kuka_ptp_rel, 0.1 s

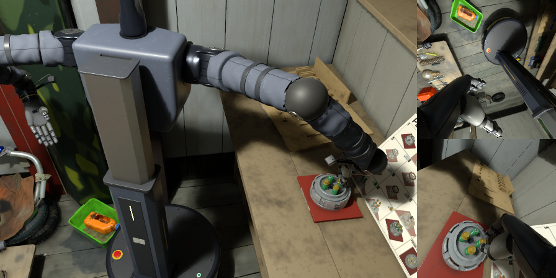R joints 66 133 -124 86 -7 46 66, 49 -652 895, 0 1 -100, 99 16 0, 1, tips 16 35 124, 16 57 125, 7 45 63, -10 43 56, -22 42 51. L joints 75 122 -126 118 105 -81 37, 11 377 912, -63 -77 -9, -1 -11 99, 96, tips 15 12 123, 21 -106 124, 4 -106 125, -13 -107 122, -28 -104 102. Torso joints 732. Base. Camera -802 -437 1798, 70 19 -69, 25 -97 -1

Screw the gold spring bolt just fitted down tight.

R: PTP_REL {A1 0.03, A2 0.11, A3 -0.02, A4 0.17, A5 0.09, A6 -0.32, A7 0.07}
R: GRIP(0.0)
